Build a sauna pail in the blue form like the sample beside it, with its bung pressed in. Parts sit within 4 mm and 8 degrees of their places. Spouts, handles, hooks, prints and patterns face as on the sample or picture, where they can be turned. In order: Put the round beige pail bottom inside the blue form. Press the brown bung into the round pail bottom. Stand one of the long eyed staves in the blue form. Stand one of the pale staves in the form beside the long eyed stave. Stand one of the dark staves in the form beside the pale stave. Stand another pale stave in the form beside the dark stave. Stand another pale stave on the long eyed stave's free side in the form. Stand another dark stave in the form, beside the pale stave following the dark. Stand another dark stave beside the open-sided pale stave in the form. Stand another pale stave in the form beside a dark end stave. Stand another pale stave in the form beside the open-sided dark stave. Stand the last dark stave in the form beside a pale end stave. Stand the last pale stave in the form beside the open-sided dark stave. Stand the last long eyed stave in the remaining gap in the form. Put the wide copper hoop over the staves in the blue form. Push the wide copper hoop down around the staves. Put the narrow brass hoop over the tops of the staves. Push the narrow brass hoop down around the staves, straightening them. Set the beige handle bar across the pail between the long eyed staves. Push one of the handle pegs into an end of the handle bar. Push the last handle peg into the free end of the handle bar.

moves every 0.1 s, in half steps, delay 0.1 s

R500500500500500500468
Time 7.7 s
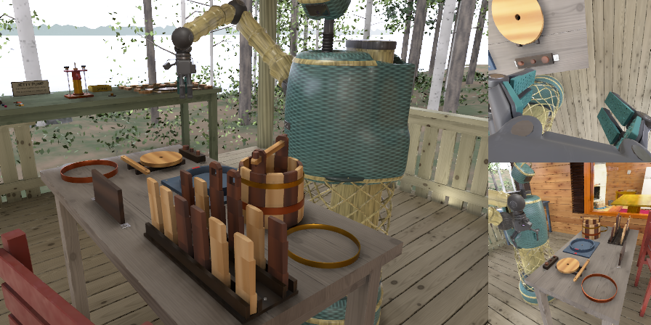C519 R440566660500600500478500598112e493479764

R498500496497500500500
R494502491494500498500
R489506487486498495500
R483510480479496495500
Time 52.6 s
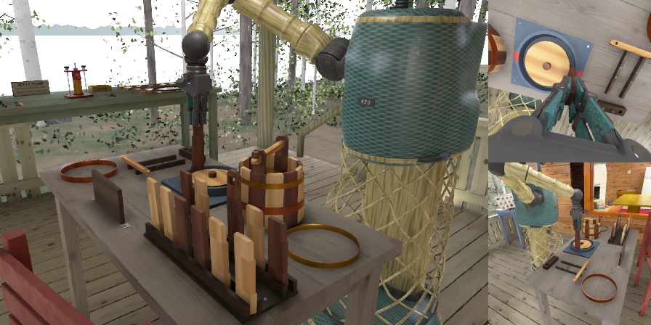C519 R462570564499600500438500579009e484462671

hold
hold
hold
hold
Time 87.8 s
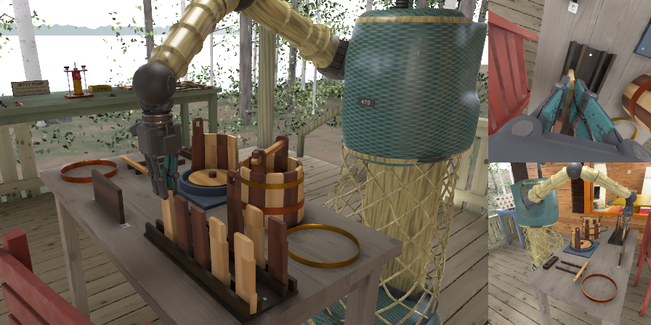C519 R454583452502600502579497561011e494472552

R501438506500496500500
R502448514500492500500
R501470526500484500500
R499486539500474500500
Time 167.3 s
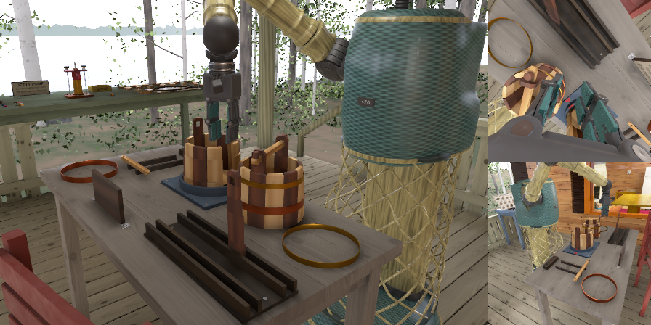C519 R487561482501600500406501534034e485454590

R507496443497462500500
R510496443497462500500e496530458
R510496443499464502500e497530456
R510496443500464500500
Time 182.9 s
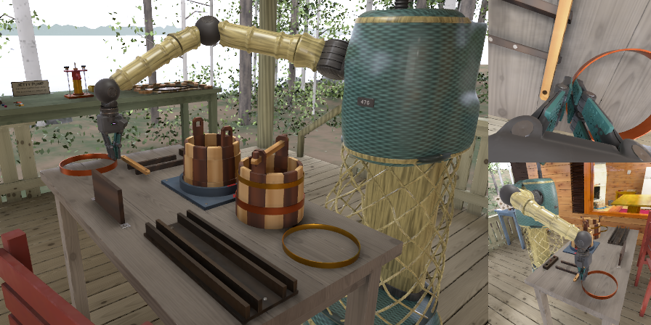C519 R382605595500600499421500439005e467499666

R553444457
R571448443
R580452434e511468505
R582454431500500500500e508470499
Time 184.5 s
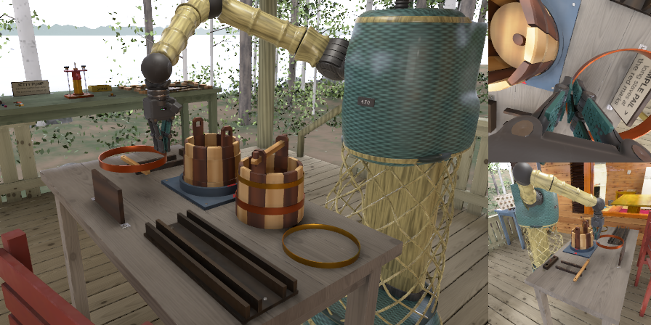C519 R439585534500600500421500439005e469475639

R570498410e503486421
R571498413e507486416
R572498411e510488415
R569498412e511492417
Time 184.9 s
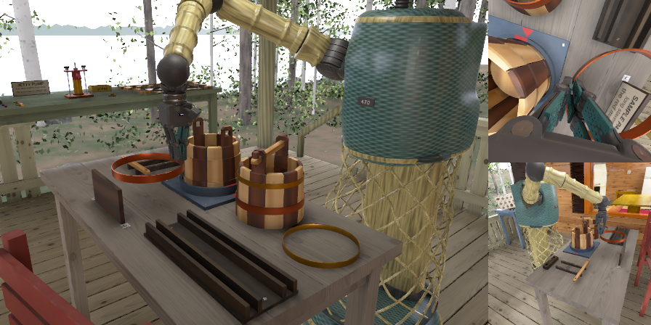C519 R456585513500600500421500439005e470471616

R567502411e512496412
R566510412e514500409
R564524413e515508407
R560538415e515520407
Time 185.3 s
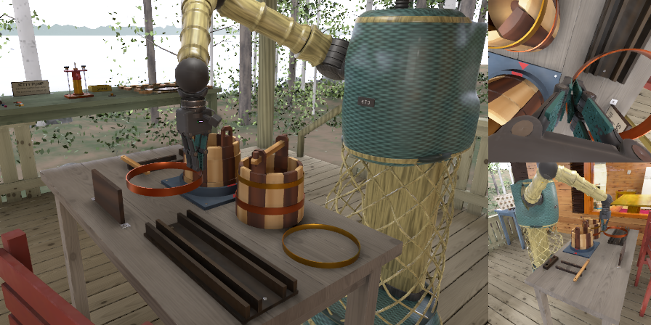C519 R471586494500600500421500439005e473471596

R550550425e514528413
R540556438e511532424
R527556456e508530441
R516554475e502532460
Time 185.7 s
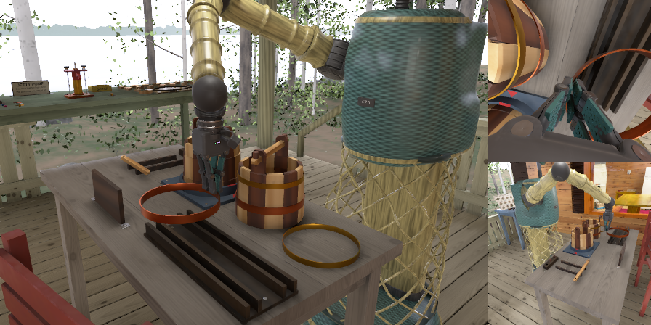C519 R481598478500600500421501439005e476478579

R505544489e499526477
R502532497e498518489
R500518500
hold
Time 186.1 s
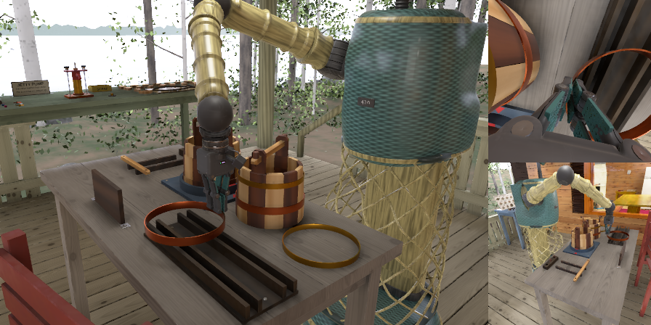C519 R482606476500600500421500439005e476482576

hold
hold
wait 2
R500500503
hold
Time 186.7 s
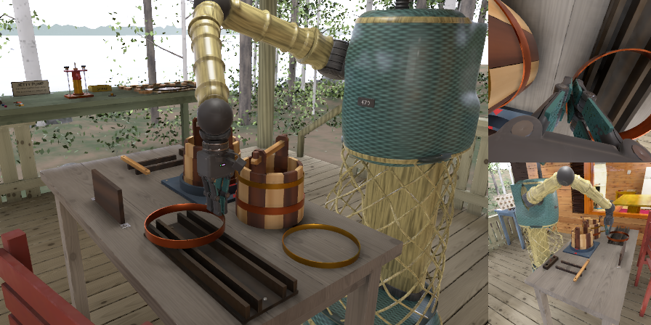C519 R482607476500600500421500439005e475482576

hold
hold
R500500500500500500526
hold
hold
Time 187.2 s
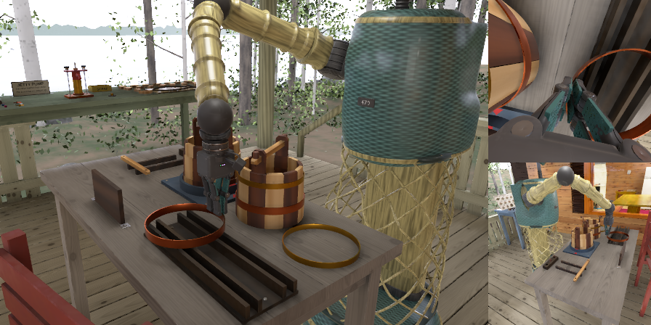C519 R482607476500600500421500439005e475482576

hold
hold
hold
R500492500
R501478498
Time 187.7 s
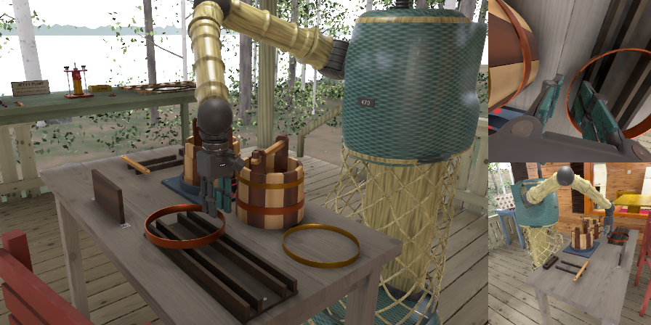C519 R482607476500600500421500439032e475482576

R500466500
R498464503498502499500
R491472506495506496500
R484484508493512493500
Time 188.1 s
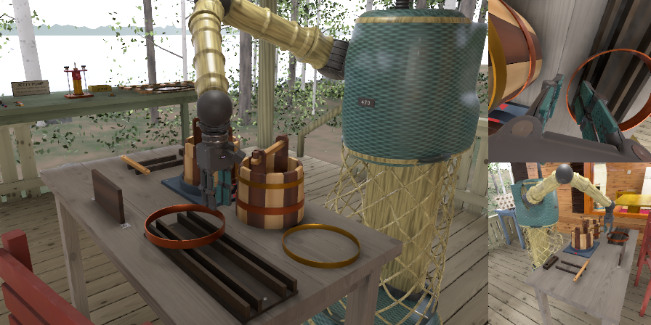C519 R481600477501600499420500440032e475478580

R476494512488518489500e474518550
R469498515483522485500
R466500520483524483500
R466500520483526480500
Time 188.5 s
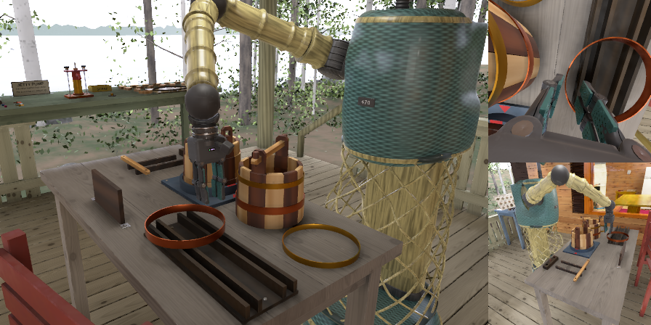C519 R476599480509599488413502451032e469483592

R468500516483528480500
R468500516483526480500
R469500515484526478500
R469502515485526477500
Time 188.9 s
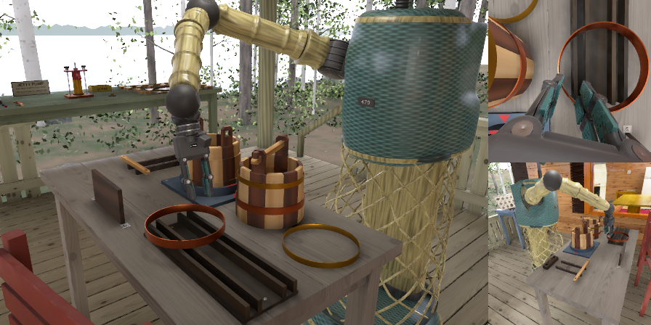C519 R469599483520594473406511469032e464490607

R471502513486524475500
R472502512486524475500e481558560
R475504511487524473500
R475504511487522473500
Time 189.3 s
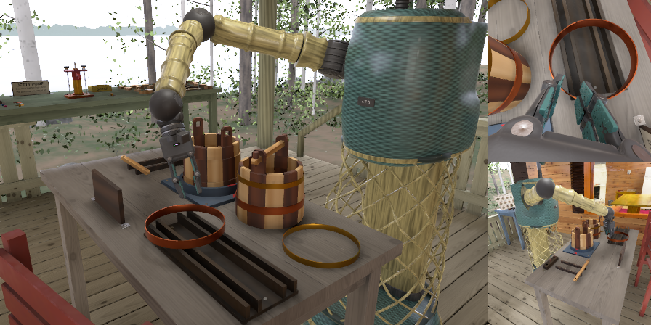C519 R463600486530586459405526485032e460501619

R474504508486522472500
R477504508487522471500
R480504507490520470500
R480506507490520470500
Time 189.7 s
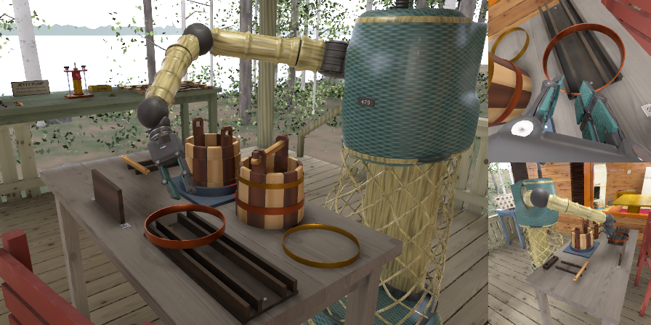C519 R457601488540575446411545497032e458513628

R482508504491518469500
R479506505491518469500
R483506503489516467500
R483508503490516466500
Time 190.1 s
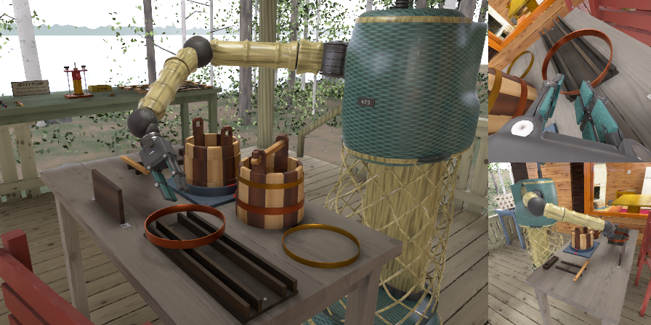C519 R453602489547560436424564505032e458525634

R486510502492514467500
R486510499492514467500
R488510499493512465500
R488510499494512464500e505558506
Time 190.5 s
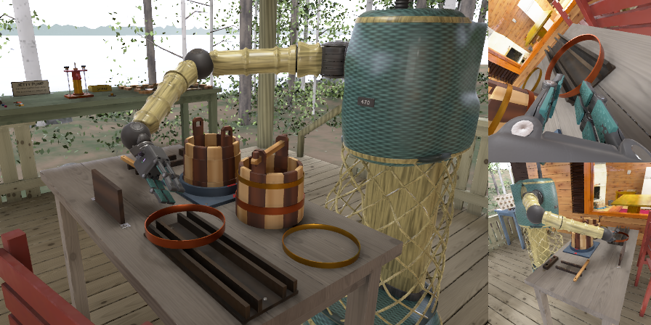C519 R450604489552546428440580507032e458533636

R490510497494510464500
R490512497493508463500
R491512496493508463500
R494516495494506464500
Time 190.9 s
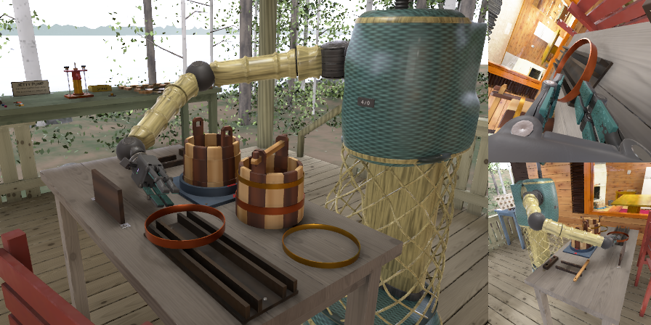C519 R447606489557528423464593507032e459544636

R495514494495504466500
R495510494495504469500
R496508495495504476500
R498506496496502482500
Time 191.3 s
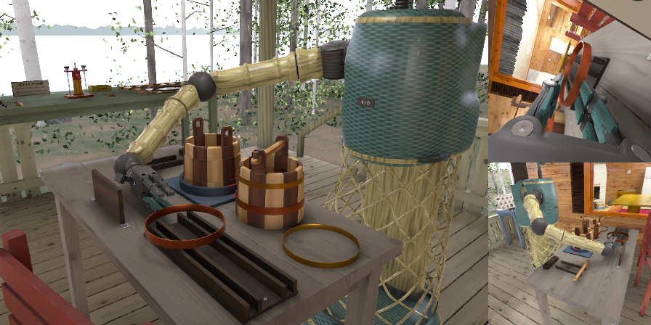C519 R445609488559510420489599505032e461554632

R500504497498502489500
R501500498498500496500
hold
R502500501500500500500
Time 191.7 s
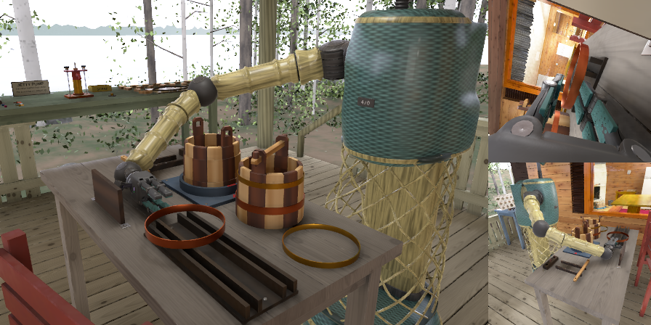C519 R445610488559503419498600502032e462557631

hold
R505506496
R511516488
R515520483
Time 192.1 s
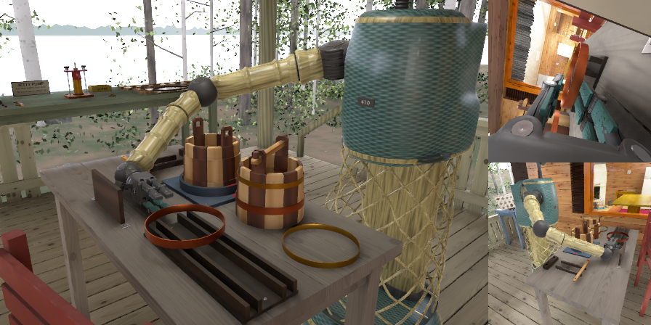C519 R446612487559503419498600502032e462558630

R513512485
R508502489
hold
hold
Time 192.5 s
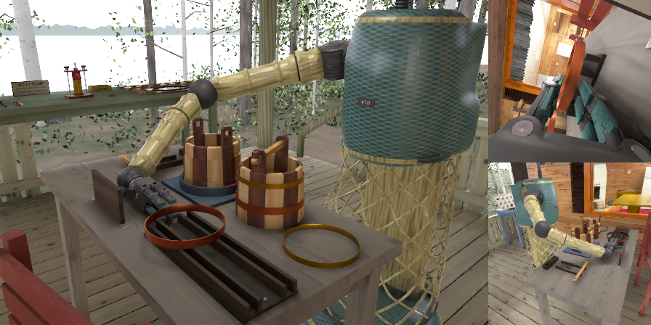C519 R448613484559503419498600502032e462559628

hold
R503500500500500500482
hold
hold
R500498500
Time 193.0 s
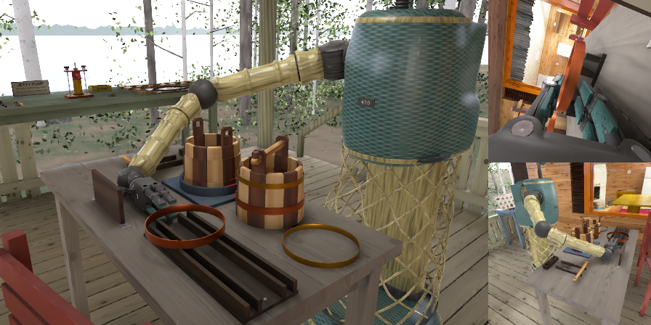C519 R448614484559503419498600502032e462559628

hold
hold
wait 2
R501494498500500500494
R501484498
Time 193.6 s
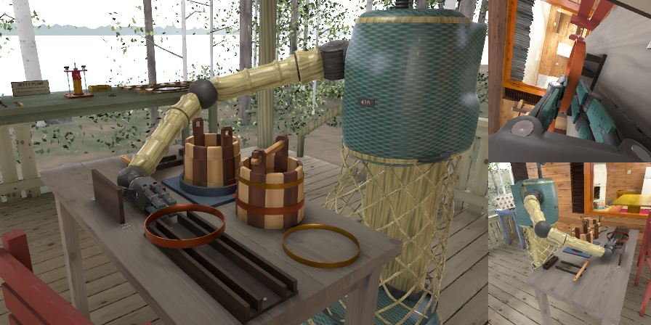C519 R448613484559503419498600502020e462559629

R500464500
R502446501
R500430507
R494416518e494462535
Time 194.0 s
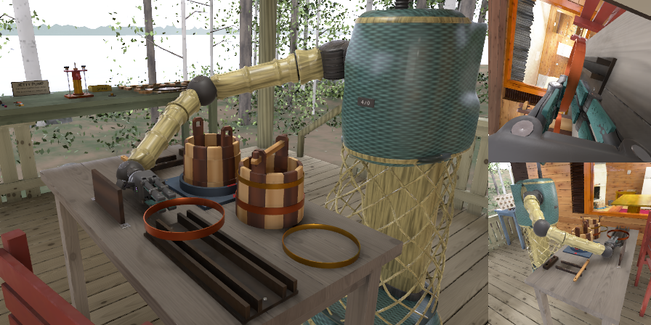C519 R448605485558503419498600503020e461553632

R486412537e496460549
R481416553
R479422564
R477426570
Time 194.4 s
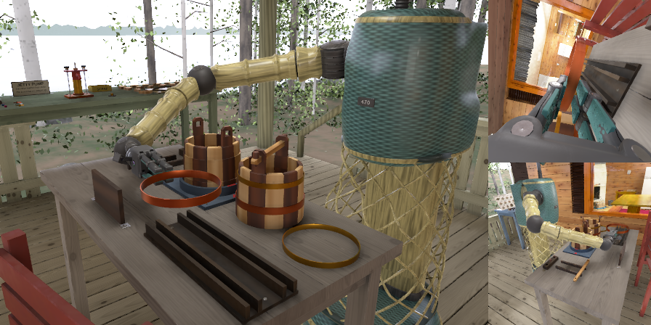C519 R444587494558503419498600503020e460544644

R475428571
R474428570
R477428570
R480428572
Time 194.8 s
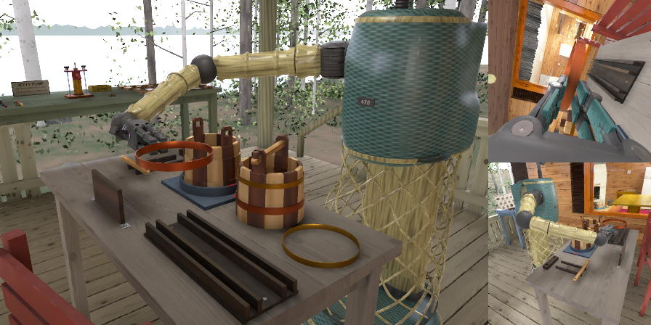C519 R439574507558503419498600503020e462537655

R489436576497500500500e519484569
R503450584e525486578
R519466590e530484584
R533478594e537488589
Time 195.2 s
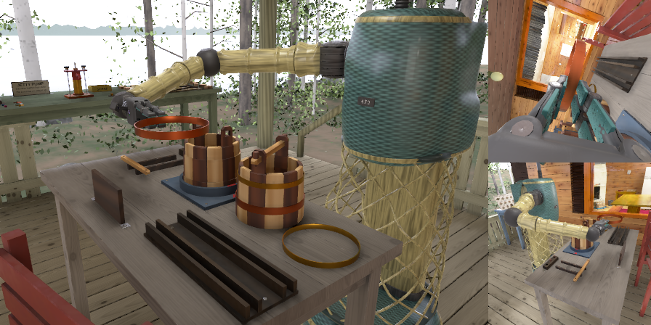C519 R437560526558503418498600502020e468531675

R543484593498498499500e543494591
R545488595
R543490593
R542490592
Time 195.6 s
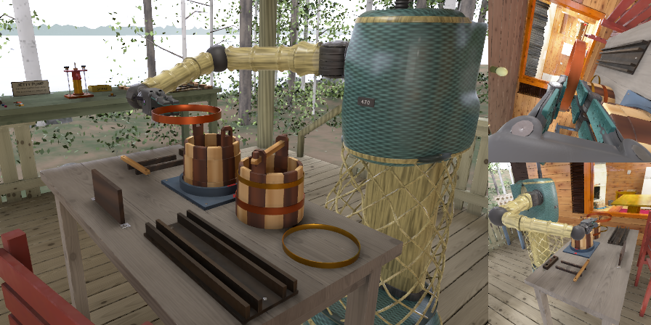C519 R445557544558502418498600502020e475529690

R542490588
R538496580
R535510565
R530526547
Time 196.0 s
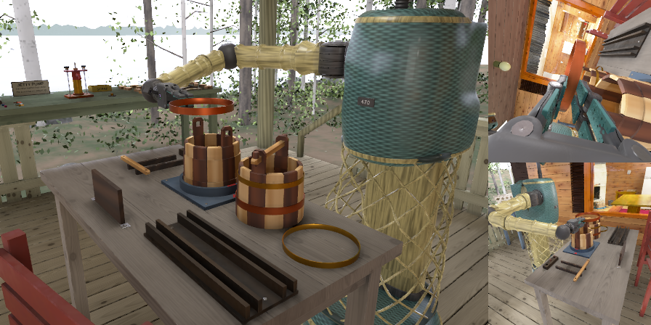C519 R453555563558502419498600502020e487528707

R523534529
R515532516
R509522504
R504508501
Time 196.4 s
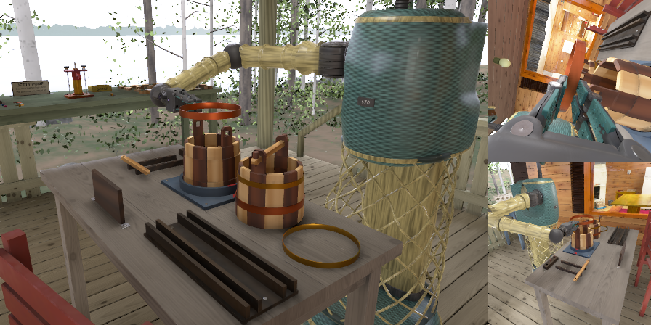C519 R459562571558502419499600501020e492529713

hold
R501498498
hold
hold
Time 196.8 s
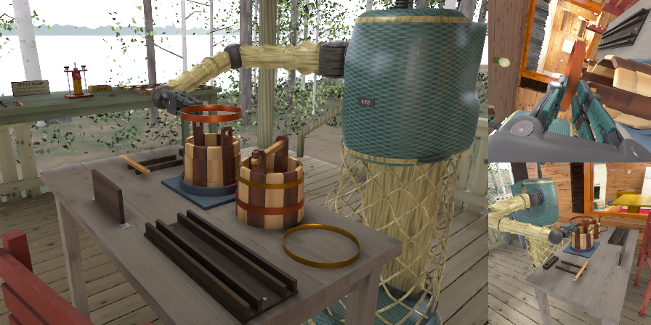C519 R459563571558502419499600501020e492529713

hold
R502498497
hold
hold
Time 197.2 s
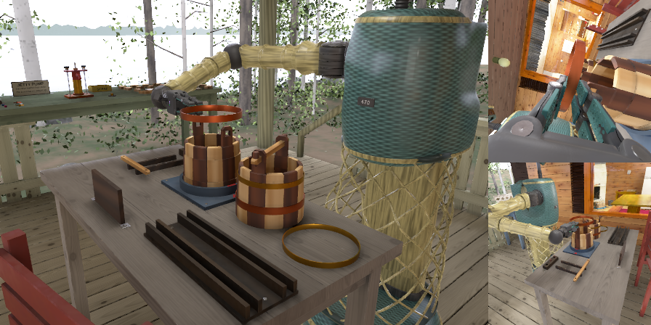C519 R459563571559502419499600501020e491529712

hold
R500506500
R500514500
R501524498500500500500
R501532498502500501500
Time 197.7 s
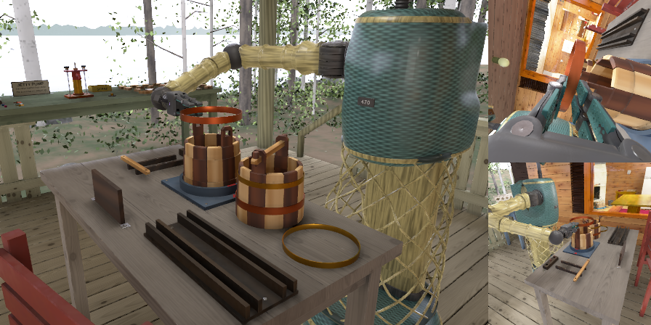C519 R459565571558502419499600501020e491529712

R501536498
R502538501
R502540501
R500540500
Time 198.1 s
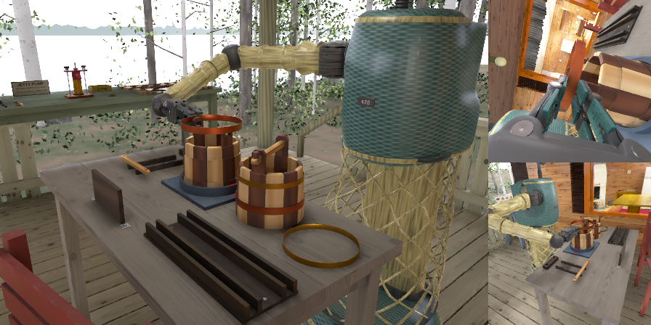C519 R459572571559503419498600502020e490530711

R501538498
R502538497
R501540498
R500538500
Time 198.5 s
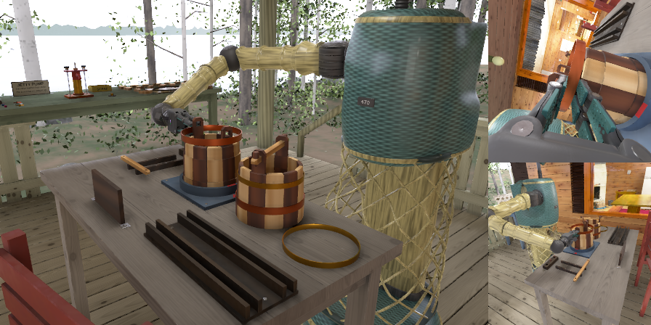C519 R459582571559503419498600502020e487531708

R500536500
R503530500
R504524498e498510496
R501518498
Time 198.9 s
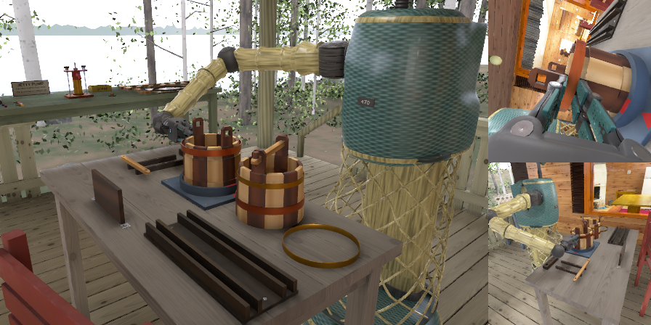C519 R459589571559503419498600502020e486532706

R500518500
R500516500
R501518498
R503518500
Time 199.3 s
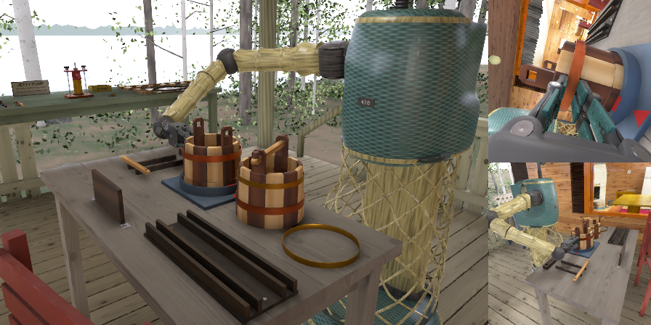C519 R458593571558503419498600502020e485534705

R503518500
R501518498
R501518498
R500518500
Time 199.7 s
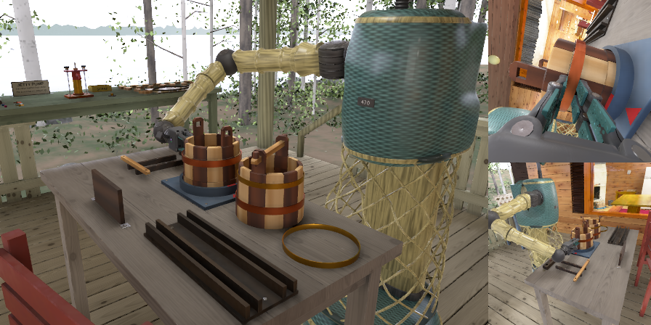C519 R459597571559503419498600502020e484535703

R500518500
R501518498
R501518498
R501516498
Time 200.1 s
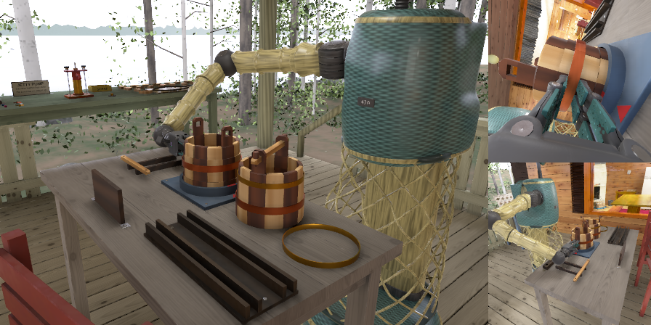C519 R459602571559503419498600502020e483536701

R500510500
hold
hold
hold
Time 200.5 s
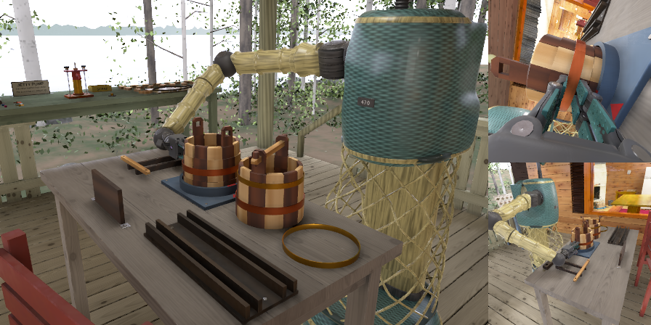C519 R459603571559503419498600502020e482537701

R501498498502500501510
R501498498500500500505
hold
hold
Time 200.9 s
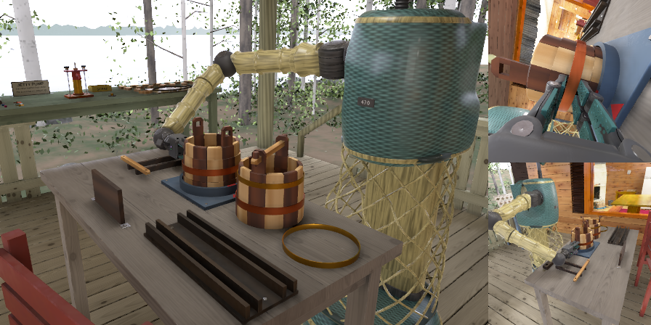C519 R458603571559503419498600502029e482537701

hold
hold
R502500501
R498500503
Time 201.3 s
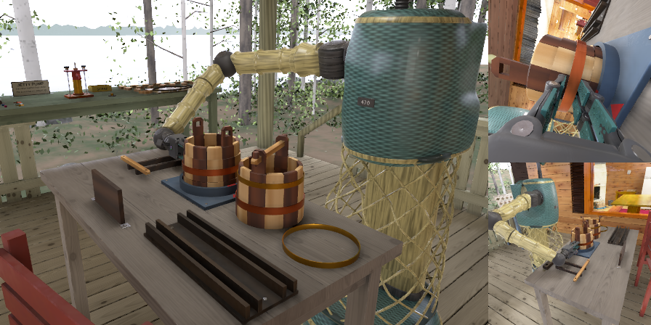C519 R459603571559503419498600502025e482537701

R493498510
R488494516
R487490521
R485486524
